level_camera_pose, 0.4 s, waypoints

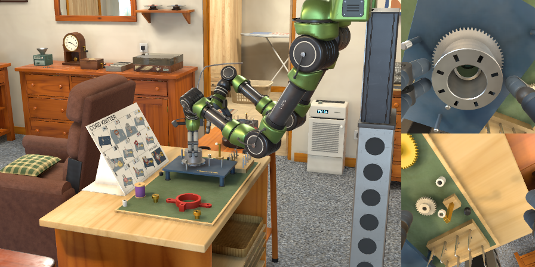R 73 647 2339, 0 100 0, 72 0 70, 122, tips 0 -70 146, 12 69 147, -12 69 147. L -39 674 2096, 0 100 -1, 0 1 100, 80, tips 0 49 145, 12 -47 146, -12 -47 146. Base. Camera 795, 0 28 96, 100 1 0
R518662835500600500572500570122t500500500i500500500m500500500 L490669774500600499500501600080t500500500i500500500m500500500 B500500500

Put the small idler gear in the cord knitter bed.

R515662826501600501588498548087t500519500i500481500m500481500 L485661756500600499498501600053t500493501i500519500m500519500
